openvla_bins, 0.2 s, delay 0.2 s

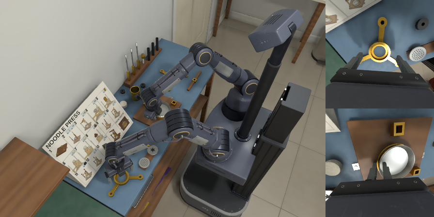R -40 40 1507, 11 43 90, 47 -82 33, 16. L -197 309 1295, 1 59 81, 85 -43 30, 100. Base. Camera 2077, -1 -59 -81

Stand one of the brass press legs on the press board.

127 125 123 128 128 128 51 128 128 128 128 128 128 232 128 128 128
